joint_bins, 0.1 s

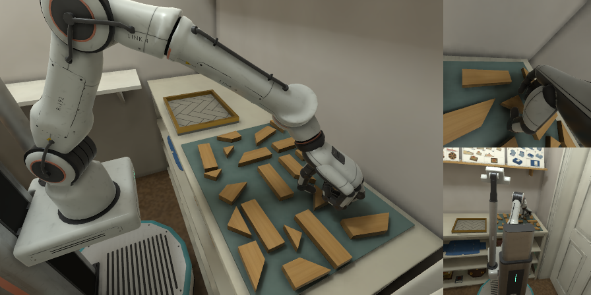R joints 23 25 95 -41 34 41, 681 -304 864, 0 1 -100, 65 -76 0, 26, tips 23 33 155, 23 100 156, 9 62 106, -14 57 94, -30 55 85. Torso joints 404. Base. Camera 274 -530 1326, 31 73 -61, 92 -40 0

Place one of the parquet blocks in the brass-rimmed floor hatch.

128 128 128 128 128 128 49 128 128 128 128 128 128 128 128 128 128 128 128 128 128 128 128 128 128 128
